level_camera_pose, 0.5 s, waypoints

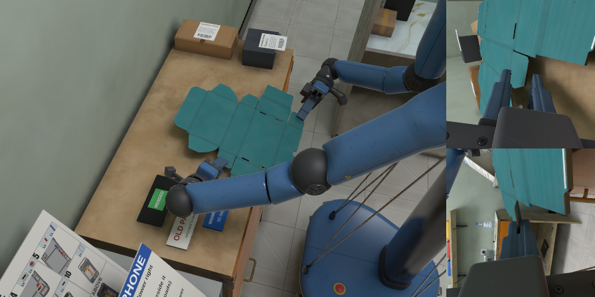R 258 1049 920, -54 17 -82, -18 93 32, 2. L -3 993 685, 41 48 78, -38 87 -33, 24. Base. Camera 1040, 0 80 60, 100 -1 0
R565762480446517418482593532002 L499748421541548578462587467024 B500500500

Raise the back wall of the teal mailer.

R564762480446518418482593532000 L501751426543547577462587468024
